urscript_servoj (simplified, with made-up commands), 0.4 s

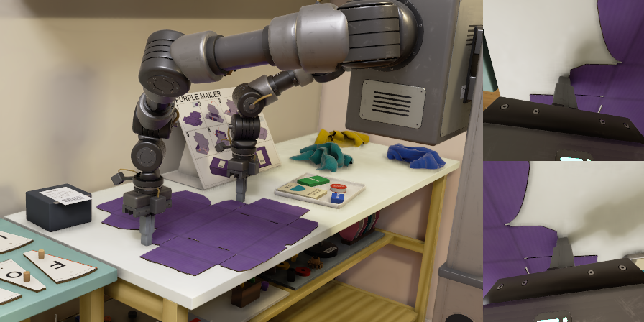R joints 76 9 -121 50 -56 9 -53, 607 -192 812, 0 -1 -100, 20 -98 1, 0. L joints 79 15 -127 64 -50 7 -40, 580 222 812, 0 0 -100, -8 -100 0, 0. Torso joints 845. Camera -382 1250 1390, 55 -79 -26, -81 -58 6
right: servoj([1.3234, 0.1496, -2.1102, 0.8743, -0.9706, 0.1495, -0.9268])
right: rq_move(255)
left: servoj([1.3843, 0.2609, -2.2169, 1.1154, -0.8656, 0.1183, -0.6909])
left: rq_move(255)
set_torso([0.845])

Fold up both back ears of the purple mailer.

right: servoj([1.3438, 0.3000, -2.0494, 1.2179, -0.8461, -0.1673, -0.8005])
left: servoj([1.3885, 0.3767, -2.1421, 1.3784, -0.8001, -0.2165, -0.6078])
